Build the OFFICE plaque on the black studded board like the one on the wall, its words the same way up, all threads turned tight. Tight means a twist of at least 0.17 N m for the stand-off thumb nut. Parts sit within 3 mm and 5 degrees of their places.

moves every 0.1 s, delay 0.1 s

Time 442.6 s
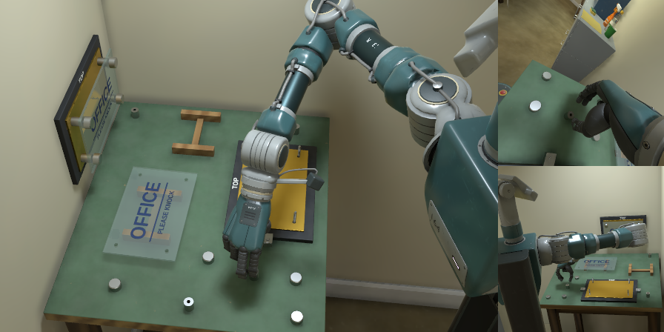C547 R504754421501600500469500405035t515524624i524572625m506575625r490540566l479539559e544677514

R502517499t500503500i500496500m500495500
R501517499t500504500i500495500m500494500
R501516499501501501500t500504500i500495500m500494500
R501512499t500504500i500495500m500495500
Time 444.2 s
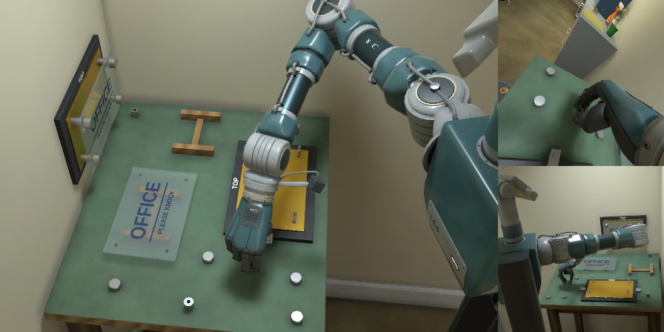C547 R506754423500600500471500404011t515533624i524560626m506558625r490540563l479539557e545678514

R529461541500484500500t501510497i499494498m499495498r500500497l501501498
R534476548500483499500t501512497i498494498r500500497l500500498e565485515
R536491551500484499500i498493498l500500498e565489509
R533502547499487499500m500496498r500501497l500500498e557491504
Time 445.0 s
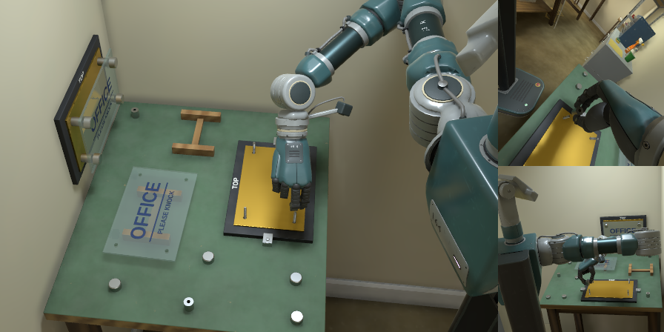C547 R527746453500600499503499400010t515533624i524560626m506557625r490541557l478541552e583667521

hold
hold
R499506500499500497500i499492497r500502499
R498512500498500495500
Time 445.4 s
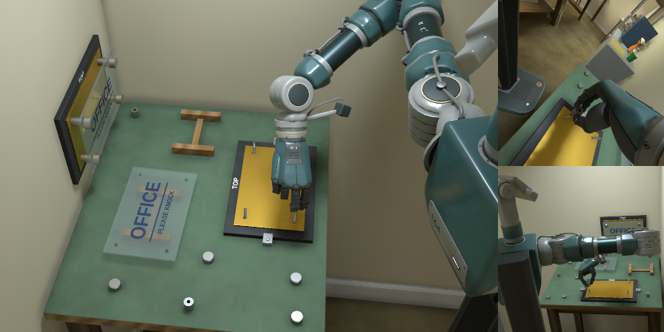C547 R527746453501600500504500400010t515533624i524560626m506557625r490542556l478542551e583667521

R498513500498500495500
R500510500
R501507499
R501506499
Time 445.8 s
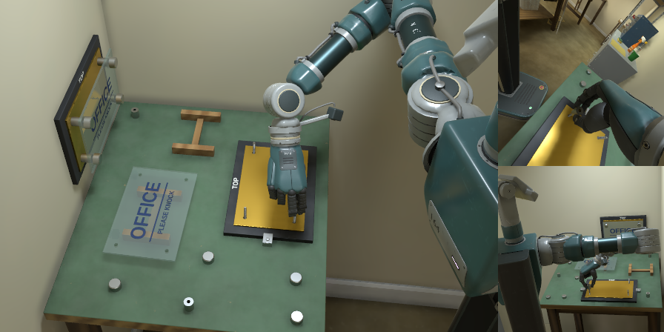C547 R526751453507600497504497400010t515533624i524559625m506557625r490543556l478542551e578668521

hold
hold
hold
R501503499
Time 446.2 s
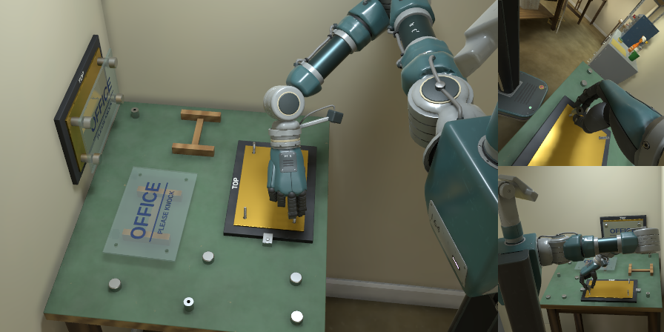C547 R526752453506600497504497400010t515533624i524559625m506557625r490543556l478542551e577668521

R501507499
R501511499
R500512499
R501512499
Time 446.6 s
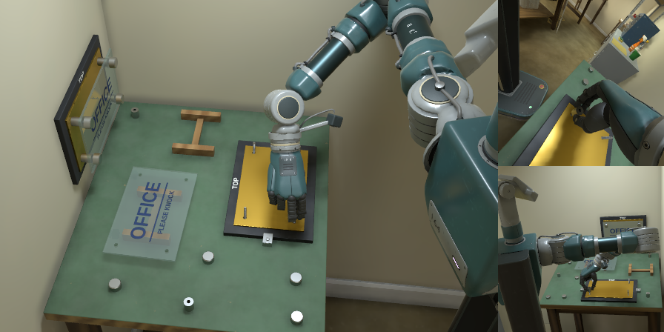C547 R526756453506600497504497400010t515533624i524559625m506557625r490543556l478542551e576668521

R501510499
R501507499
R501505499m500497499
hold
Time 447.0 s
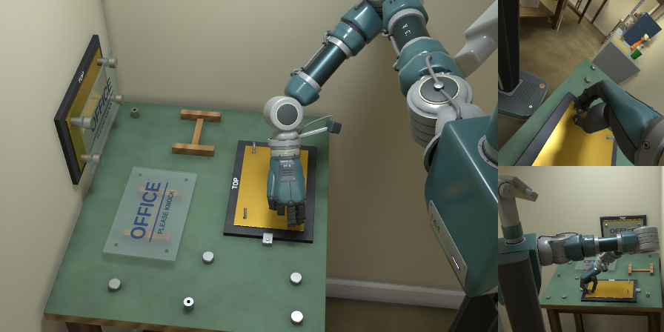C547 R526760453507600497504497400010t515533624i524559625m506557625r490543556l478542551e573669521

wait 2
Rt501506499i499496499m500498500
Rt500499500i500499500m500499500
Ri500501500m500501500
Rt500499500i500502500m500502500
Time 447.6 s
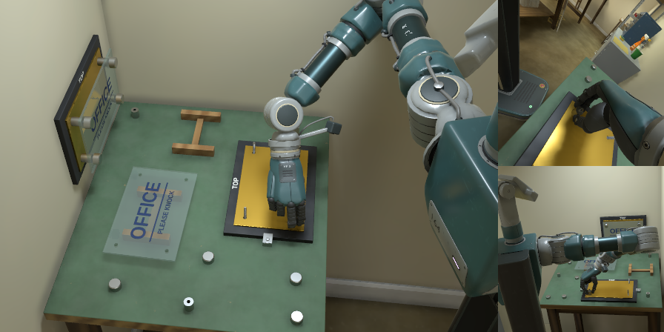C547 R526760453506600497504497400012t515532624i524560626m506558626r490543556l478542551e573669521

Rt500498500i500502500m500503500
Rt500497500i500503500m500503500
Rt500492500i500509500m500510500r500498504l501498502
R500499499t500487500i500513500m500515500l500499503
Rt500488500i500513500m500515500r500498507l501498506
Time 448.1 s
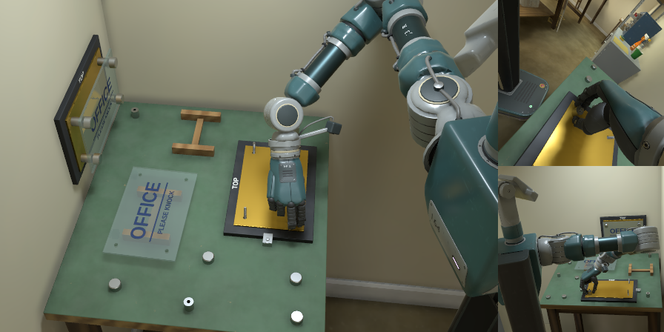C547 R526760453506600497504497400021t515528624i524565626m506563625r490543556l478542551e573669521

Rr500500504l500499504
Rr500500504
Rr500500502l500500502
Rr500500502
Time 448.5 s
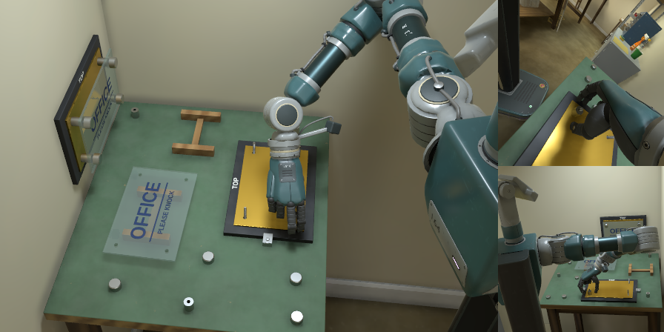C547 R526760453506600497504497400046t514516624i524577626m506578625r490541563l478540557e573669521

Rr500500502
Rl500500501
Rr500499501
R501491499500501500500r500499501
R501476499500502500500l501500501
R494467506500506500500
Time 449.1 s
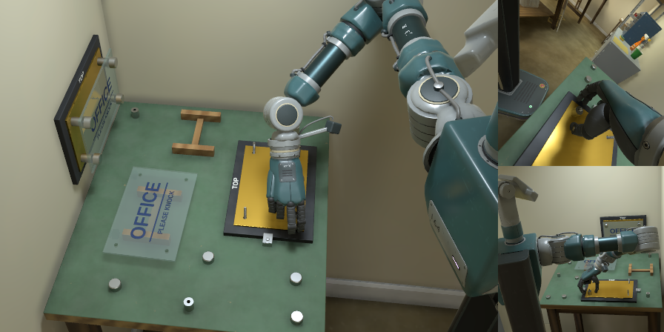C547 R526759453507600497503497400047t515516624i524578626m506578625r490540566l478540559e573669521

R481469518500513500500l501499501
R466479530500521501500
R457491538501526501500e509503500
R453498541501529500500
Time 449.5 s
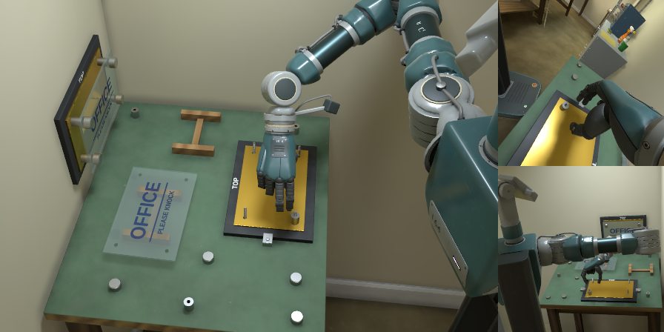C547 R519747460505600496486497401047t515516624i524578626m506578625r490540566l479539560e581667521

R452500541501532500500
R452500541501534501500
R453500541502536501500
R452499541502538501500
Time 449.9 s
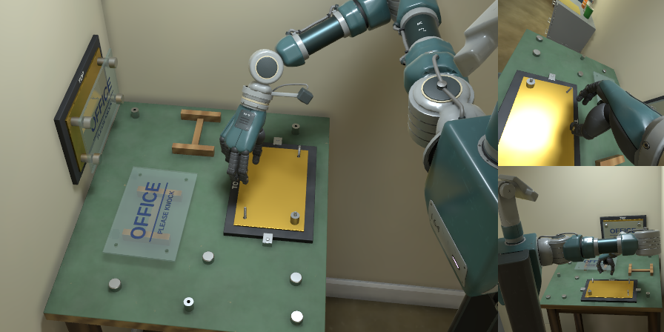C547 R499747477504600495446498416047t515516624i524578626m506578625r490540566l479539560e581668521

R452500541502539501500
R452500541502539501500
R452500541502539501500
R452499540502539501500
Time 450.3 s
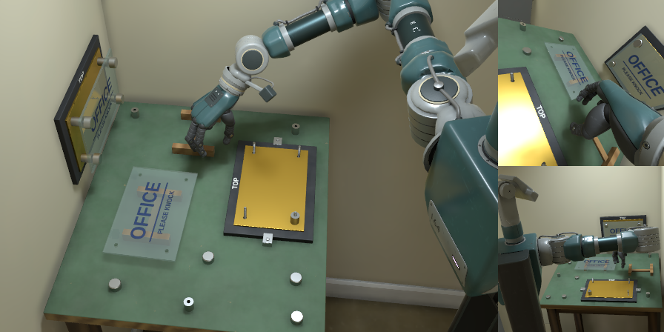C547 R480748495502600496410500456047t515516624i524578626m506578625r490540566l479539560e575667521

R452499540502539500500
R452499540502538500500
R452500541502536500500
R452500541502533500500
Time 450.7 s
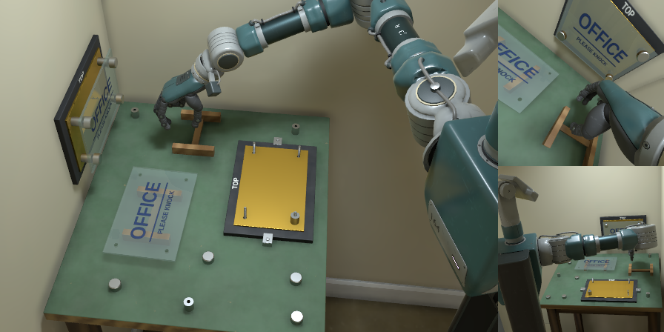C547 R460747513501600497400501509047t515516624i524578626m506578625r490540566l479539560e562670520

R452500541502531500500e448513482
R454500539502527500500e445513476
R456499537502523500500e444513469
R466506529502517500500
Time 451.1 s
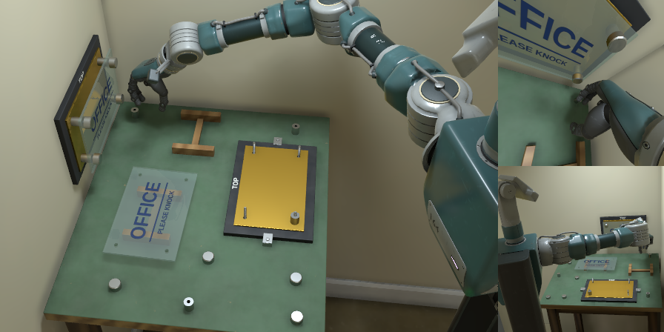C547 R440748530500600499414501550047t515516624i524578626m506578625r490540566l479539560e542676513

R479514517502511500500
R491517508502505500500
R499511502501502500500
hold
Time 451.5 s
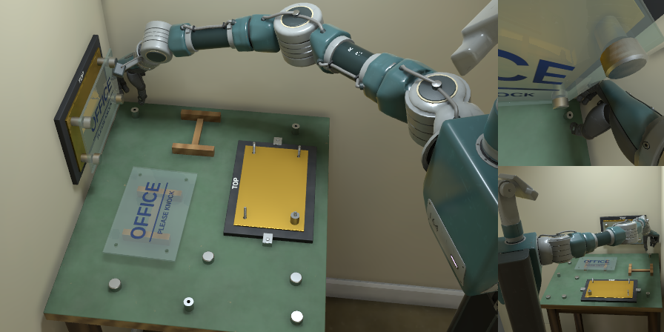C547 R429752540501600499424501565047t515516624i524578626m506578625r490540566l479539560e527681503

hold
hold
hold
hold
R502498497
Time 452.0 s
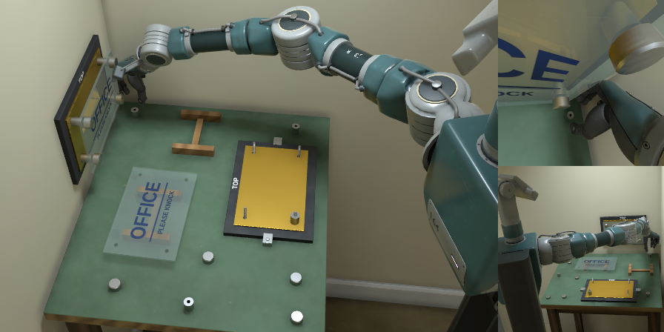C547 R429753540501600500424501565047t515516624i524578626m506578625r490540566l479539560e527682503

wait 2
R502499499
hold
R502501499t500504500i499494500m500495500
R503506499t500505500
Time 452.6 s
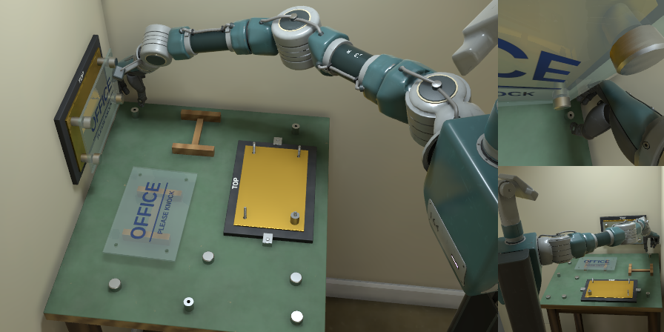C547 R429753540501600500424501565047t515516624i524578626m506578625r490540566l479539560e527682503

R503512499i500494500m500495500
R503515499t500504500i500493500m500495500
R502515499t500504500i500493500m500495500
R502516498t500504500i500493500m500495500
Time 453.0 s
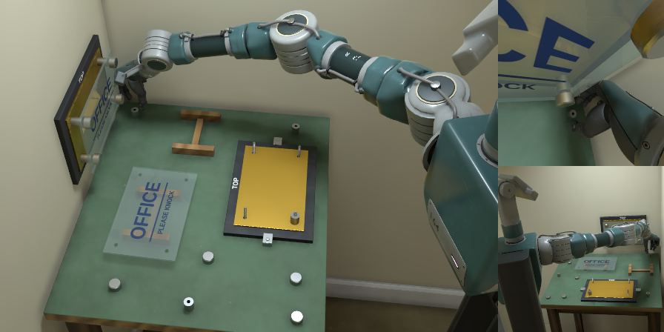C547 R430758540501600500424501565035t515521624i524570626m506572625r490540566l479539560e526684502

R502514498t500504500i500493500m500495500
R502509498t500504500i500493500m500495500
R502503498t500504500i500493499m500495500
R503500499t500504500i500493499m500495500
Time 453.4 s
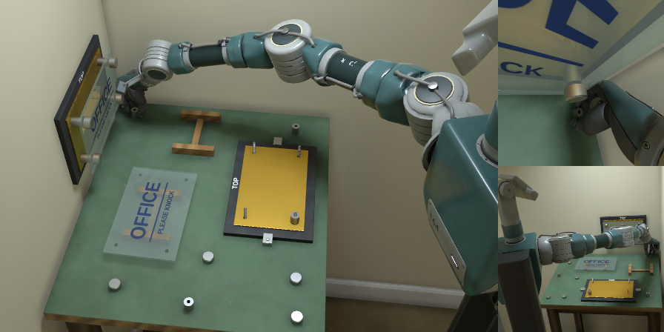C547 R429764540501600500424501565023t515525624i524561626m506565626r490540566l479539560e524687499

Rt500505500i500494500m500495500
Rt500505500i500495500m500495500
Rt501500500i500501500m500494500
Rt500499500m500494500
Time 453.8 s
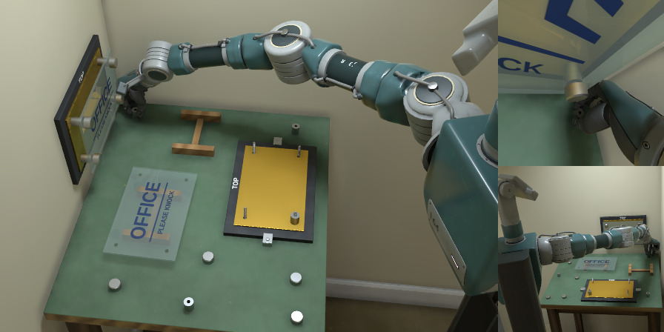C547 R430764540501600500424501565013t515529625i524555626m506559626r490540566l479539560e523688499

Rt501504499i499496499m500499499
Rt500510498i499494498m500499498r500500499l500500499
Rt500512497i499493498r500500497l500500497
R503498497m500497498l501500497
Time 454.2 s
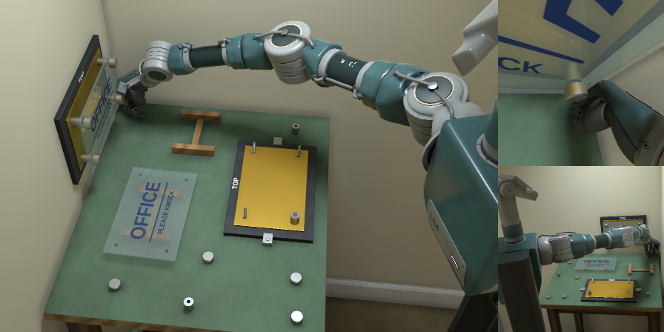C547 R430764540501600500424501565012t515529625i524555626m506557625r490540566l479539560e523688499

Rt502510498r500500497
Ri498494498m500496498r500500497l501501497
R503498499
Rr500500497l500500498
